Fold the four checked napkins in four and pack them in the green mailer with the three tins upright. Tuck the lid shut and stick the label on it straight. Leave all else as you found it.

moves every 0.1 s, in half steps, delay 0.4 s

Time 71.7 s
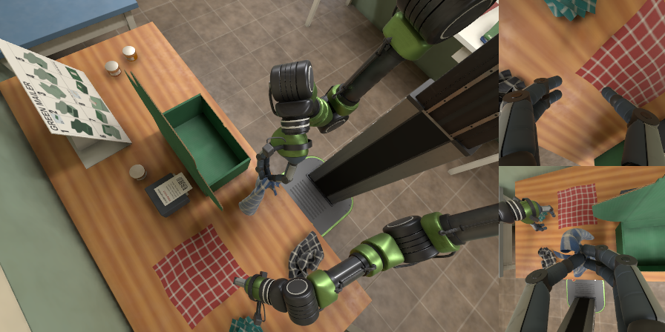C570 R528638291472587459438516577000t500495640i512508644m488508644e584657352 L526702220493600495403494524059t500539646i512463647m488463647e626648253

L514500487 B500492500
L517498485 B501491500
L519498484 B501490500
L520498482 B501489500
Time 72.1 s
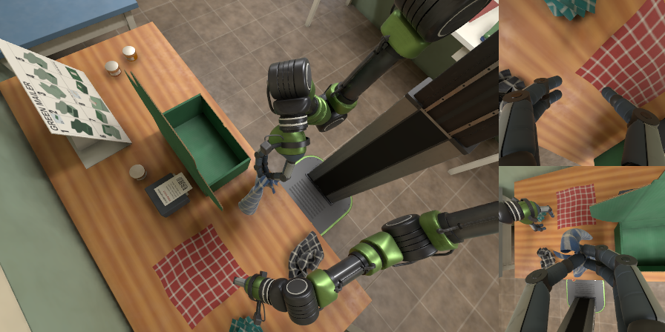C570 R526638293472587459438516577000t500495640i512508644m488508644e583657354 L526702221493600495403494524059t500539646i512463647m488463647e626649255

L521500479 B501488500
L522498476 B501487500
L524498475 B502486500
L527498474 B502486500
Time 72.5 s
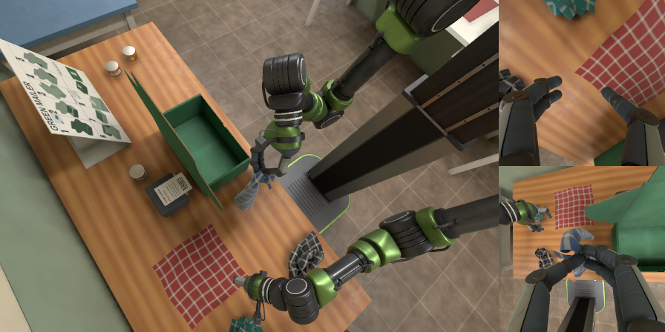C570 R524638296472587459438516577000t500495640i512508644m488508644e580657357 L526702221493600495403494524059t500539646i512463647m488463647e624649257

L527500474 B502485500
L528500471 B501484499
L530498470 B501484499
L530496470 B501484500
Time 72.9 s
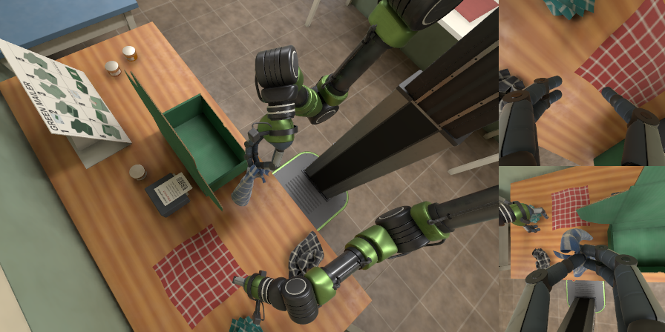C570 R520638300472587459438516577000t500495640i512508644m488508644e576657361 L525702221493600495403494524059t500539646i512463647m488463647e622650261

L530498470 B502483500
L531500468 B502482500
L530500470 B502482500
L532500469 B502483500
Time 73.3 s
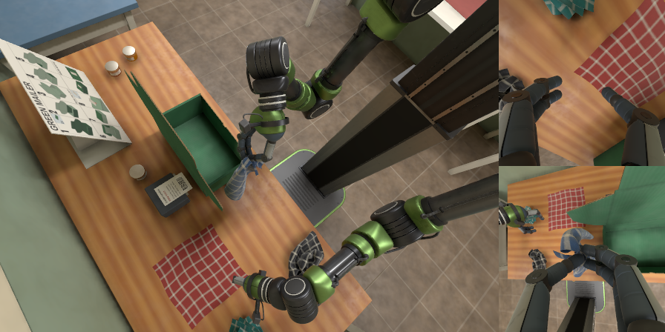C570 R515638305472587459438516577000t500495640i512508644m488508644e572657366 L525702221493600495403494524059t500539646i512463647m488463647e620651265

L532498469 B502483500
L533498467 B501483500
L531498468 B501483500
L530498470 B502483500
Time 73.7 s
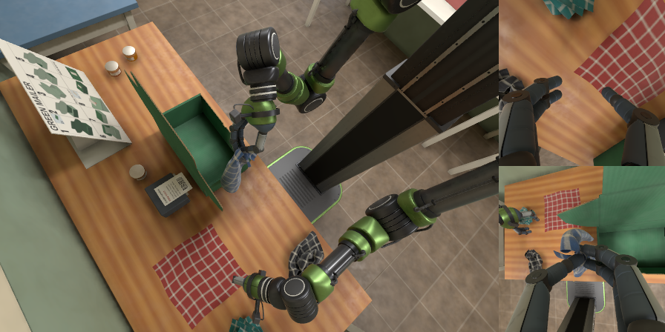C570 R510638311472587459438516577000t500495640i512508644m488508644e567657372 L525702221493600495403494524059t500539646i512463647m488463647e617651269

L528498471 B502483500
L528498471 B502484500
L527498472 B501485499
L527498474 B501486499
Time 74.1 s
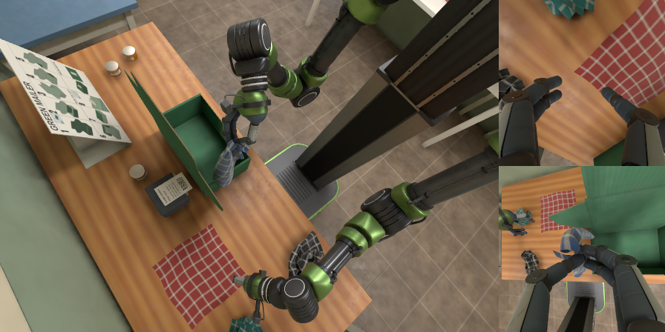C570 R506638316472587459438516577000t500495640i512508644m488508644e562657377 L525702221493600495403494524059t500539646i512463647m488463647e614651273

L527498474 B501486500
L526498476 B502487501
L523500478 B501488500
L519500480 B501489500
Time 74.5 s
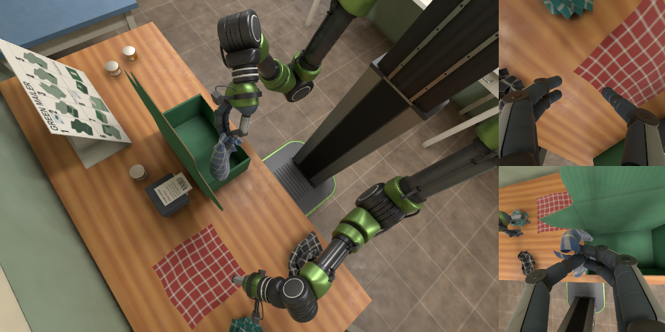C570 R501638321472587459438516577000t500495640i512508644m488508644e557657382 L525702222493600495403494524059t500539646i512463647m488463647e611652277

L520500482 B501490500
L518498482 B501491500
L517498485 B501492500
L514498487 B501493500
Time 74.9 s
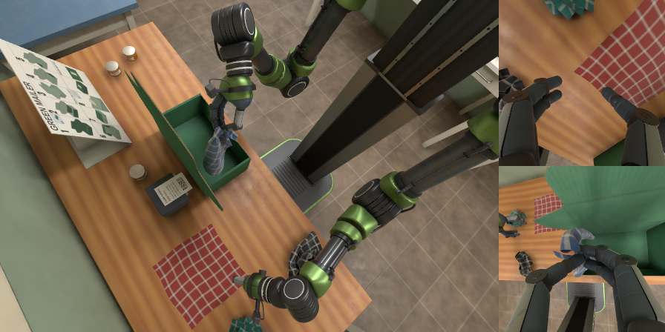C570 R497638325472587459438516577000t500495640i512508644m488508644e554657386 L525702221493600495403494524059t500539646i512463647m488463647e609652279

L513498490 B501494500
L509498491 B500496500
L508498494 B500497500
hold
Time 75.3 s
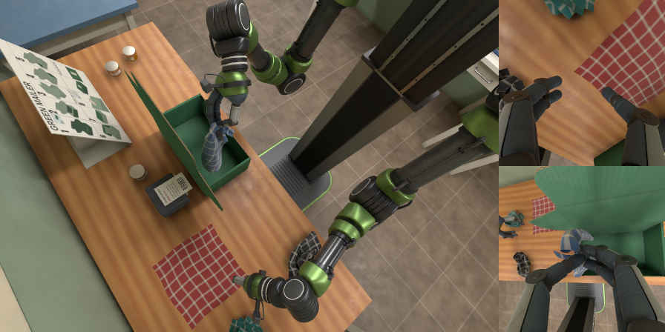C570 R495638327472587459438516577000t500495640i512508644m488508644e551657388 L525702221493600495403494524059t500539646i512463647m488463647e607651281

hold
hold
hold
hold
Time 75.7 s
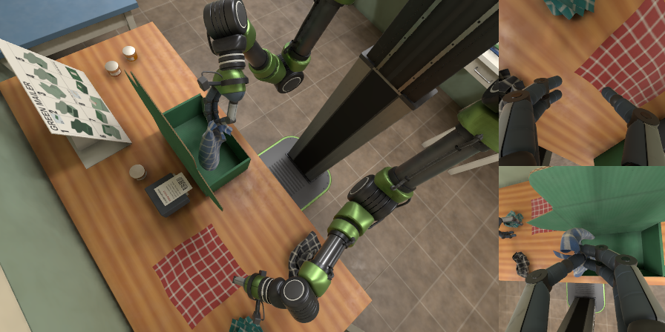C570 R494638329472587459438516577000t500495640i512508644m488508644e551657389 L525702221493600495403494524059t500539646i512463647m488463647e607651282

hold
hold
hold
hold
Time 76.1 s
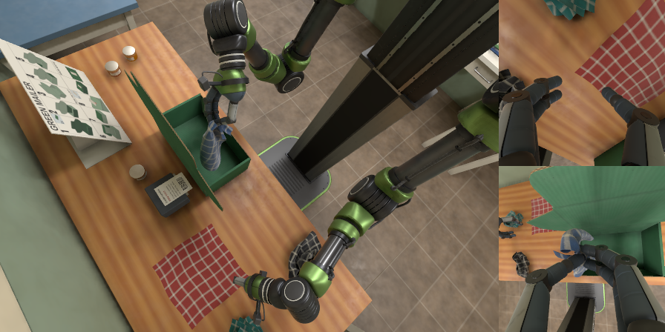C570 R494638328472587459438516577000t500495640i512508644m488508644e551657389 L525702221493600495403494524059t500539646i512463647m488463647e607651282

hold
hold
hold
hold
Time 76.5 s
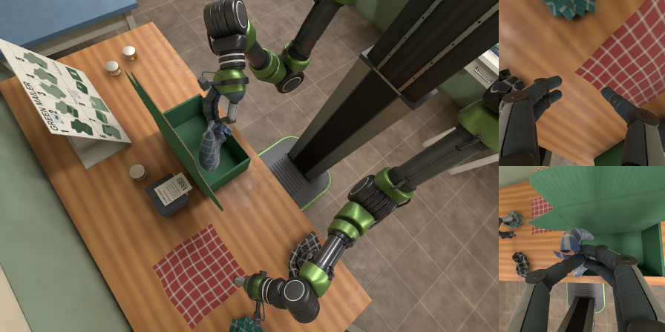C570 R494638328472587459438516577000t500495640i512508644m488508644e551657389 L525702221493600495403494524059t500539646i512463647m488463647e607651282

hold
hold
hold
R503516501502500499500
R503536501505500496500
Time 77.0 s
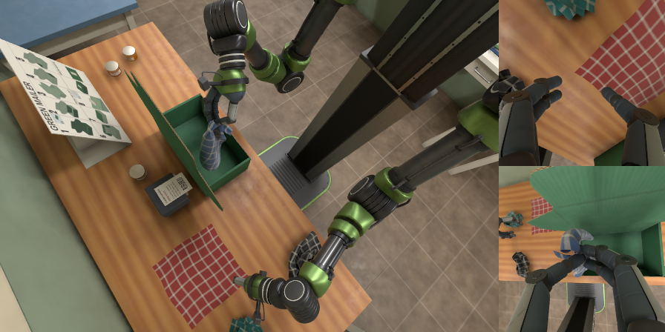C570 R494638328472587459438516577000t500495640i512508644m488508644e551657389 L525702221493600495403494524059t500539646i512463647m488463647e607651282

R504558500506500495500
R504570500508500494500
R504580500510500493500
R504586500509500491500
R504586500509500491500
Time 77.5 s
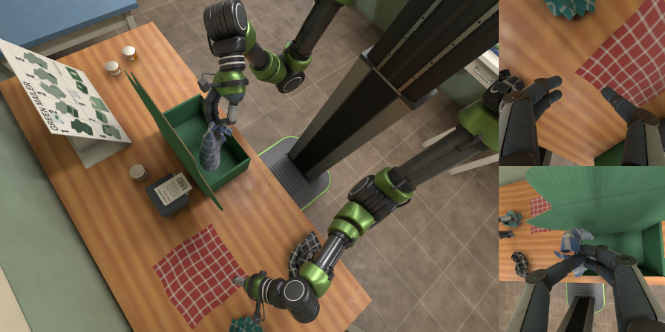C570 R494642328473588460438516577000t500495640i512508644m488508644e553658390 L525702221493600495403494524059t500539646i512463647m488463647e607651282

R504584500507500492500
R503574501506500495500
R501566502505500496500
R499554507
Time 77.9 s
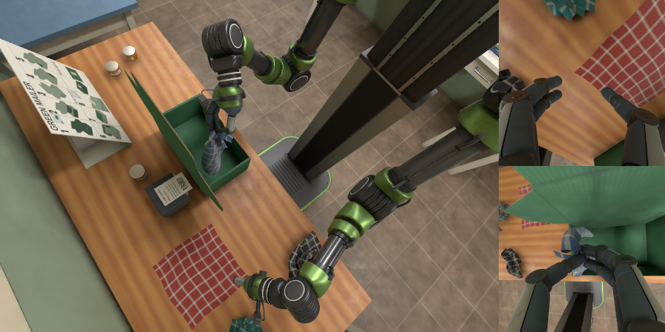C570 R495655328477591465439515578000t500495640i512508644m488508644e559659393 L525702221493600495403494524059t500539646i512463647m488463647e607651282

R493544512
R485536525
R476532533
R470528543
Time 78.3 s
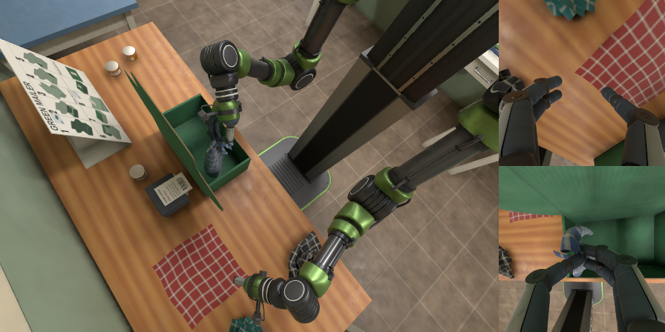C570 R495668328481593468439514578000t500495640i512508644m488508644e563659395 L525702221493600495403494524059t500539646i512463647m488463647e607651282

R465526548
R464524550
R465524548
R469526546
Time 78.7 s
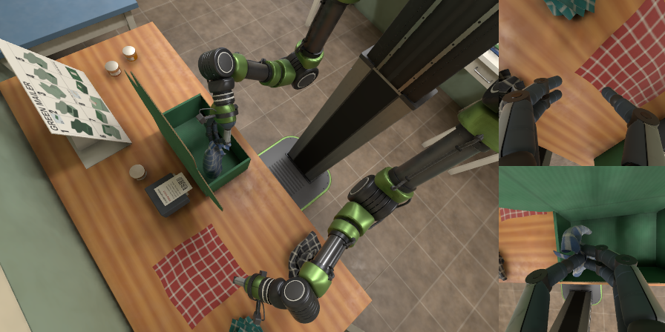C570 R492674332481593469439514578000t500495640i512508644m488508644e565659396 L525702221493600495403494524059t500539646i512463647m488463647e607651282

R470526543
R471526542
R471524542
R472524540
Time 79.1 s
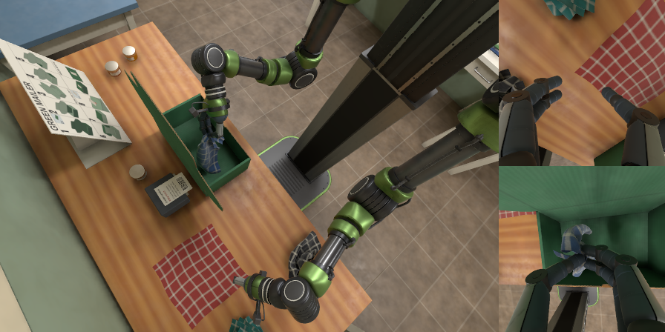C570 R486679340481593468439514578000t500495640i512508644m488508644e563659396 L525702221493600495403494524059t500539646i512463647m488463647e607651282

R472524540
R472524540
R472526540
R473526537504500500500
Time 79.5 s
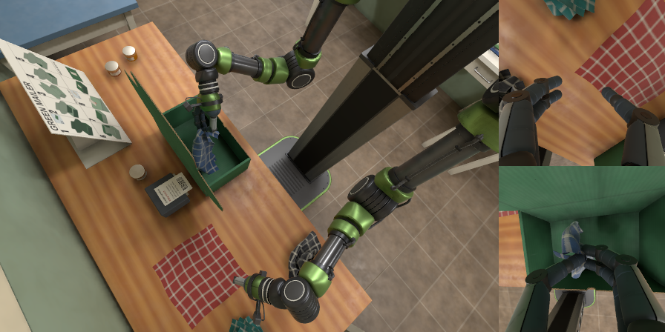C570 R481683347481593468439514578000t500495640i512508644m488508644e562659396 L525702221493600495403494524059t500539646i512463647m488463647e607651282

R473530537506500499500
R471530538510500498500
R470532539514500496500
R471532538517500494500
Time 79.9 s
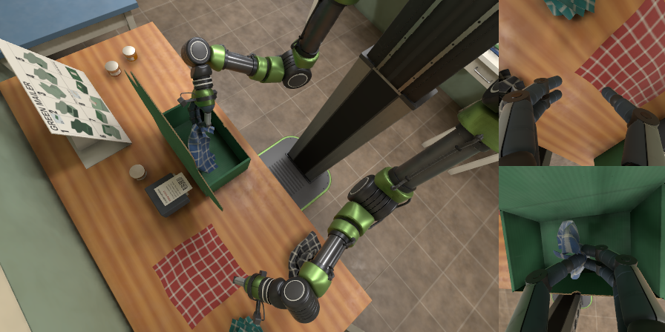C570 R476688353481593468439514578000t500495640i512508644m488508644e559659396 L525702221493600495403494524059t500539646i512463647m488463647e607651282

R474530534519500493500
R481526529517500494500
R484520523514502496500
R492512515
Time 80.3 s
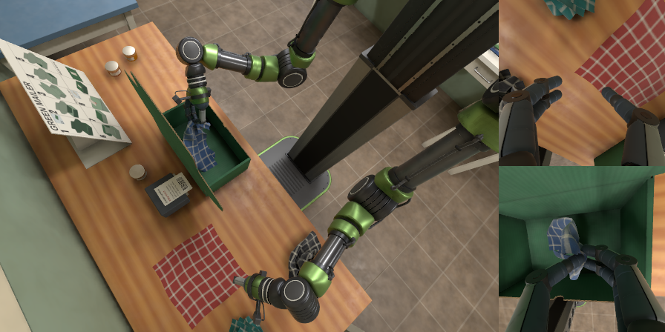C570 R471693359483595474439511579000t500495640i512508644m488508644e554658396 L525702221493600495403494524059t500539646i512463647m488463647e607651282

hold
R499500503
Rt500519489
hold
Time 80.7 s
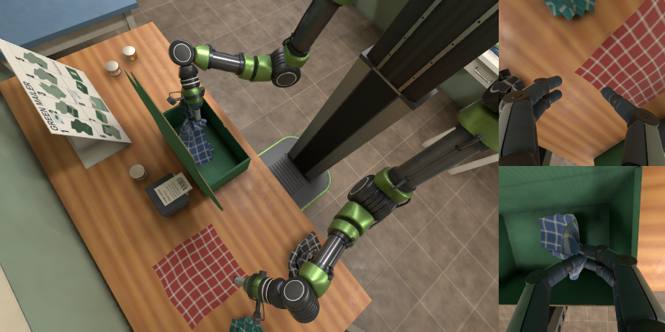C570 R467698364486597483440506580000t500495640i512508644m488508644e550657395 L525702221493600495403494524059t500539646i512463647m488463647e607651282

Rm500482491
R500498504
R495498513496502500500
R491496524494504501500
R488496530489506501500
R488496530489508501500
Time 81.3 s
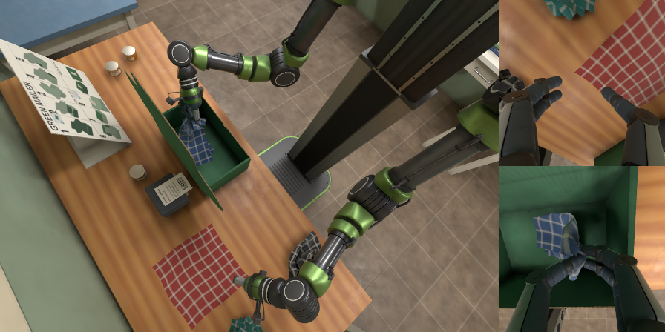C570 R467698365486598483440505580000t500495640i512508644m488508644e549657395 L525702221493600495403494524059t500539646i512463647m488463647e607651282

R490496527487508502500
R495500518492508502500
R501508506500506500500
R506518493506506499500
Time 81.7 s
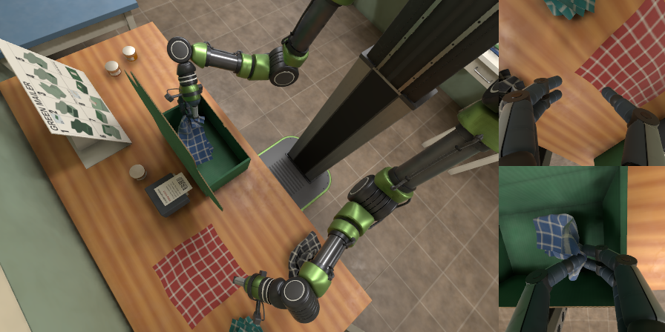C570 R465698368485597480442508581000t500495640i512508644m488508644e549657396 L525702221493600495403494524059t500539646i512463647m488463647e607651282

R510530484510506498500
R514538478510504498500
R515544475510504498500
R518544472510504498500
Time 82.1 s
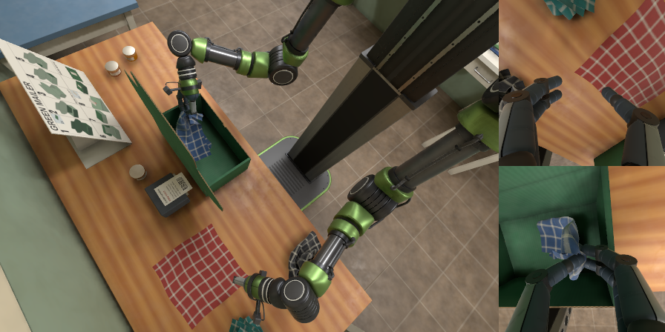C570 R464698371484596477446511583000t500495640i512508644m488508644e549657397 L525702221493600495403494524059t500539646i512463647m488463647e607651282

R521542466510506498500
R523540460509506496500
R525538455509504496500
R523534456507504497500
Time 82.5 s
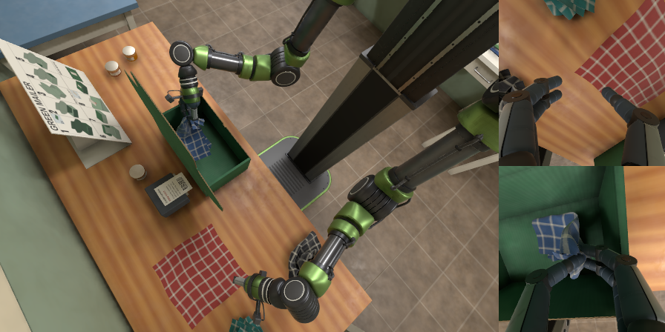C570 R466705367485597483448507585000t500495640i512508644m488508644e551658396 L525702221493600495403494524059t500539646i512463647m488463647e607651282

R523530460507504497500
R518522472
R510512484
hold
